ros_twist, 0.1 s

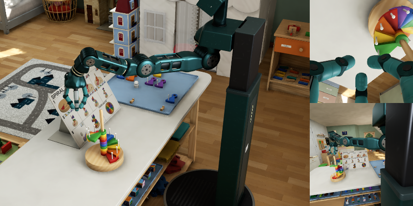R 491 516 294, -9 18 -98, -99 -12 6, 22, tips 0 -20 152, 16 9 152, -16 9 152. Base. Camera -529 1862 1327, 37 -77 -52, -90 -43 1

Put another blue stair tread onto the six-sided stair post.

twist: {linear: {x: 0.199, y: -0.092, z: 0.040}, angular: {x: 0.80, y: 0.51, z: -1.56}}
gripper: {position: 0.022}
thumb: {thumb_x: 0.000, thumb_y: 0.000, thumb_z: 0.000}
index: {index_x: 0.000, index_y: 0.000, index_z: 0.000}
middle: {middle_x: 0.000, middle_y: 0.000, middle_z: 0.000}
cmd_vel: {linear: {x: 0.000, y: 0.000}, angular: {z: 0.00}}
